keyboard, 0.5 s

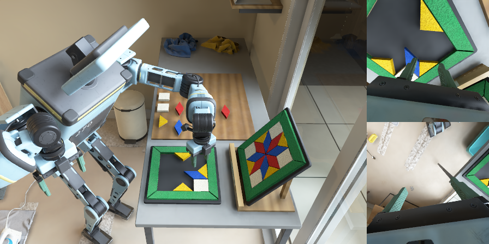R -358 737 560, 0 100 0, 67 0 74, 110. L 70 930 804, 0 100 0, 82 0 58, 54. Base. Camera 988, 0 67 74, 100 0 0

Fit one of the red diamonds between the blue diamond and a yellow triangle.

L> d43 w105 e17
